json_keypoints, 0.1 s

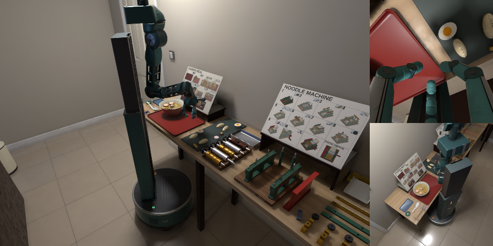R 263 -43 139, -3 4 -100, -59 -81 -1, 36, tips 0 -26 152, 23 13 153, -23 13 153. Base. Camera 97 -1342 836, 8 86 -50, 99 -12 -5
{"arm": {"points": [267.1, -47.3, 259.3, 279.8, -19.9, 139.9, 246.8, -65.3, 139.1], "thumb": [0.0, -26.4, 152.3], "index": [22.8, 13.1, 152.7], "middle": [-22.9, 13.2, 152.6]}, "base": [0.0, 0.0, 0.000]}

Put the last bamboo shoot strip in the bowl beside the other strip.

{"arm": {"points": [267.8, -98.4, 246.3, 289.1, -79.1, 126.5, 244.4, -113.4, 126.3], "thumb": [0.0, -26.4, 152.2], "index": [23.2, 12.7, 152.7], "middle": [-22.7, 13.0, 152.6]}, "base": [0.1, 0.0, 0.000]}
